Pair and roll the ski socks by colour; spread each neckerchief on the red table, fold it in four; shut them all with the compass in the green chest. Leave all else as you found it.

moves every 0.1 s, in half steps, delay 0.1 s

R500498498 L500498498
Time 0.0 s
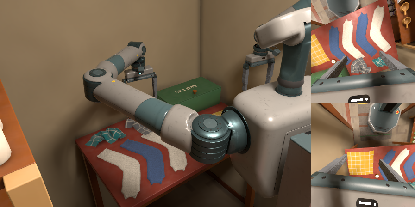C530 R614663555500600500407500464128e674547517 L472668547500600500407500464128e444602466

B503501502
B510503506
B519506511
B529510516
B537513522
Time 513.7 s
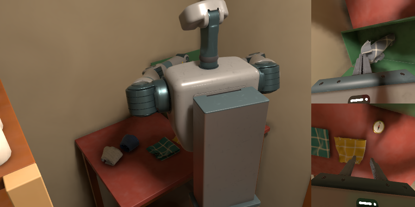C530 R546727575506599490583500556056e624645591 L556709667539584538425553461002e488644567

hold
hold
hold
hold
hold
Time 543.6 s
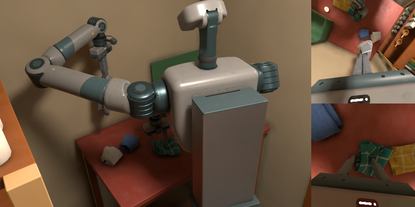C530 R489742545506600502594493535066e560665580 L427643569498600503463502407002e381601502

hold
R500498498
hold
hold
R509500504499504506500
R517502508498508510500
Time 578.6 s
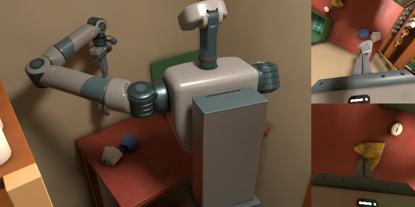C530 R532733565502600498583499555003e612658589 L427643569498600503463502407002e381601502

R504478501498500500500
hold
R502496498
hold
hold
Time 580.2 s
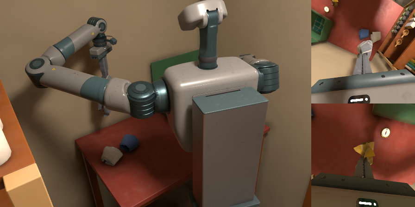C530 R533716569504600497584498555003e612647593 L427643569498600503463502407002e381601502

R507432524501500494500
R506434528501500494500
R506436536503500495500
R509436545503502495500
R512436560505502495500
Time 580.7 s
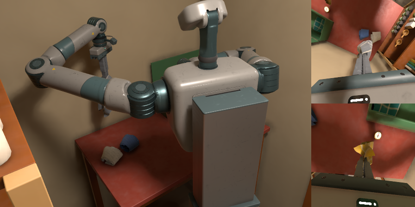C530 R534702575508600499584494554003e611637595 L427643569498600503463502407002e381601502

R515436571506502493500
R516436585508500493500
R517438594508500493500e509444504
R519444600508500493500e507422504
R522450605508502493500e508426502
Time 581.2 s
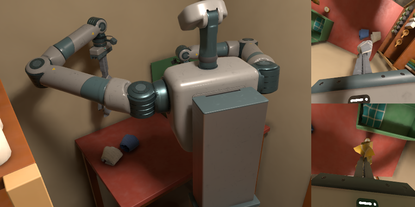C530 R536689592512599502584489553003e612627597 L427643570498600503463502407002e381601502

R524462606508502493500e502440500
R527472604508502493500e500470500
R529484604510500494500e500486500
R532492609511500494500e500492500
R536498616513500495500e500496500
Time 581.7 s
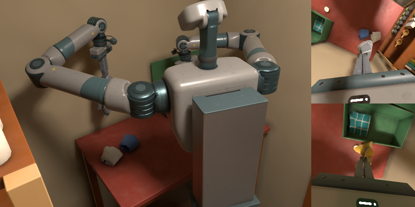C530 R540683613517598506584482552003e614616597 L427643570498600503463502407002e381601502

R539502621513502495500e502496498
R542502628515502497500 Le503496505
R544504628515500497500
R546504629517500498500
R547508623517500498500
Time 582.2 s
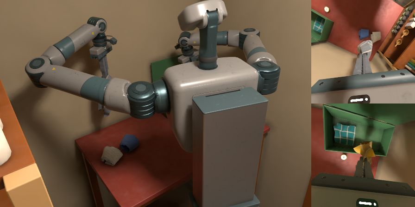C530 R548683639520597514583476550003e614614597 L427643570498600503463502407002e381601502

R547510615517500498500
R545510604517500498500
R542510589515500497500
R538512572515500499500e498524502
R534518552511498498500e500526500
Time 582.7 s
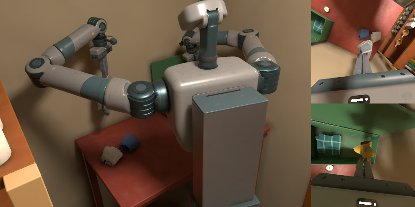C530 R557686662521595523583470547003e613615597 L427643570498600503463502407002e381601501

R530528539511498498500e502530500 Le503502507
R528538531509500498500
R523550525509500498500
R522560521507500497500
R520564519
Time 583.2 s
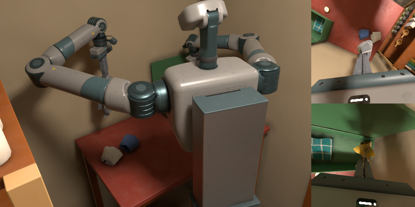C530 R562692669522593529583466545003e614621597 L427643569498600503463502407002e381601502

R523564517505500497500
R523562515
R527558516504500499500
R529554517504500499500
R533550517
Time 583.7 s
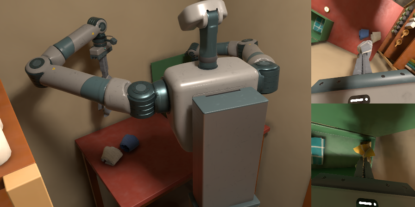C530 R567706674524592532582463544003e614628596 L427643570498600503463502407002e381601502

R533548515502500498500
R528544512
R523544509
R513540505
R506538499
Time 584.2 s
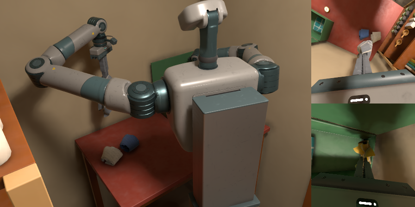C530 R572715677525591533582462544003e614633595 L427643570498600503463502407002e381601501

R497536495
R495534493
R491530492
R492530490
R490530490500500502500
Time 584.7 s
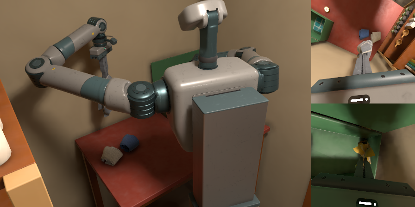C530 R572723677525591533582462544003e612638595 L427643569498600503463502407002e381601501

R488528489
R486526489
R482526488500498502500
R481526486498498502500
R477526485497500503500
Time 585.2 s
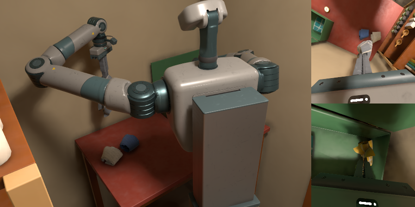C530 R569729675524592532582463544003e610641595 L427643569498600503463502407002e381601502

R475524482
R475522482499500504500
R483514486
hold
hold
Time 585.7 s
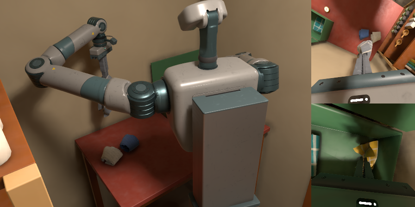C530 R564735672522593531583466545003e607644594 L427643570498600503463502407002e381601502

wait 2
R493504494
R486510489498500502500
R481514486
R481512486497500503500
R481510486
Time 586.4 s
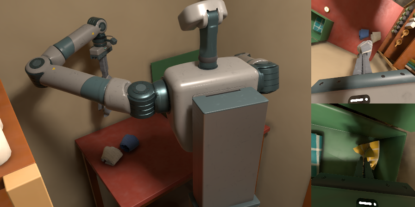C530 R561736671521593530583467545003e606646594 L427643569498600503463502407002e381601502

R483508486499500504500
R483508486
R484508488499500504500
R486508489
R490506492
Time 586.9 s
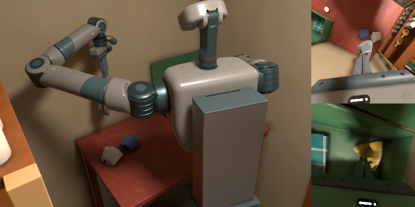C530 R558738668519594529583469545003e604647594 L427643569498600503463502407002e381601502

R493502492
hold
hold
hold
R502498498
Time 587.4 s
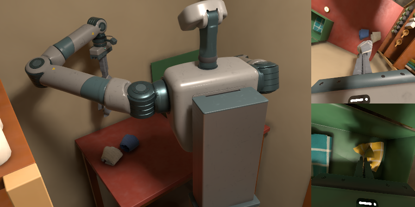C530 R556740667518594529584470546003e604648594 L427643569498600503463502407002e381601502

hold
R500498498500500502510
R499498496498500502508
R495498495498500502514
R493498492498500502500
R490498492499500504500
R488498489499500504500
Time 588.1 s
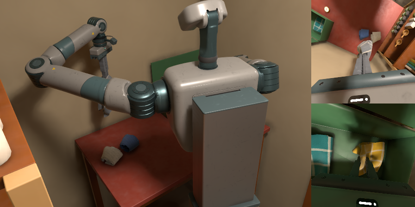C530 R555740667518594528584471546020e603648594 L427643569498600503463502407002e381601502

R483498486497500505500
R477498483497500505500
R471498482494498507500
R470498479494498507500
R469498481494498509500
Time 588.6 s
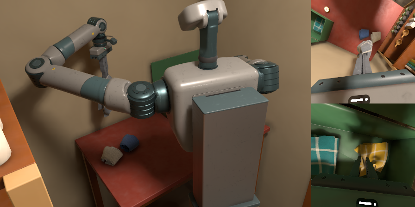C530 R551740664514596526585475547020e603648594 L427643569498600503463502407002e381601502

R470498479494500509500
R473496482496500509503
R477496483496500507500
R484490488496500507500
R488478489494500507500
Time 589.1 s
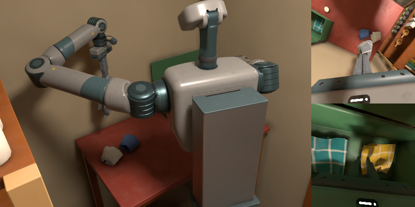C530 R544740661509597522586481548023e602649594 L427643569498600503463502407002e381601502

R494456490494500509503
R498432491492498507500
R502416490492500507504
R500406490493500505500
R503404488493500505508
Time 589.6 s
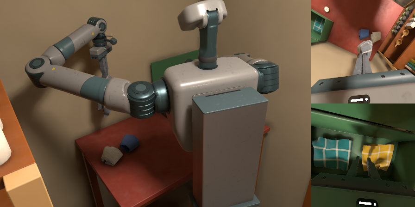C530 R543732659504598519586487549030e605644594 L427643570498600503463502407002e381601502

R503402486
R505406485495500503507
R506414483496500501500
R507434485
R504460491
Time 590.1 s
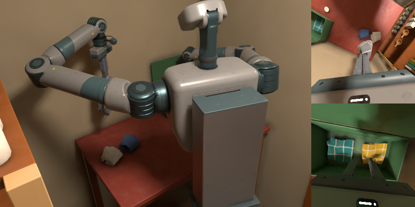C530 R543713657502599515586491549045e610635596 L427643569498600503463502407002e381601502

hold
hold
hold
hold
R504480491498496500500 L518496510
